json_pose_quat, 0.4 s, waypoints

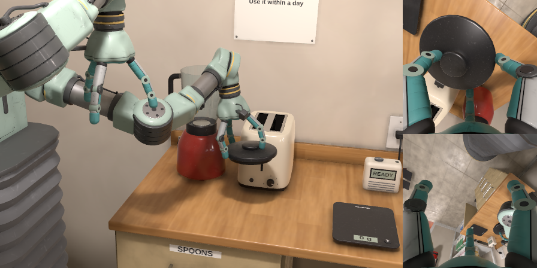R 383 5 441, 0 0 -100, 0 100 0, 142, tips 0 -82 147, 71 41 147, -71 41 147. L 569 440 203, 19 1 -98, -48 -87 -11, 101, tips 0 57 147, 57 -30 146, -47 -27 147. Camera 792 -920 753, -22 91 -35, 97 24 1
{"right": {"position": [0.383, 0.005, 0.441], "rotation": [0.002, 0.000, -1.000, 0.001], "gripper": 0.142, "thumb": [0.000, -0.082, 0.147], "index": [0.071, 0.041, 0.147], "middle": [-0.071, 0.041, 0.147]}, "left": {"position": [0.569, 0.440, 0.203], "rotation": [0.030, -0.962, 0.254, -0.093], "gripper": 0.101, "thumb": [0.000, 0.057, 0.147], "index": [0.057, -0.030, 0.146], "middle": [-0.047, -0.027, 0.147]}}

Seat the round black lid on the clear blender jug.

{"right": {"rotation": [0.001, 0.000, -1.000, 0.000]}, "left": {"position": [0.510, 0.491, 0.362], "rotation": [0.032, -0.963, 0.255, -0.085], "gripper": 0.087, "thumb": [0.001, 0.037, 0.145], "index": [0.018, -0.011, 0.142], "middle": [-0.015, -0.019, 0.141]}}
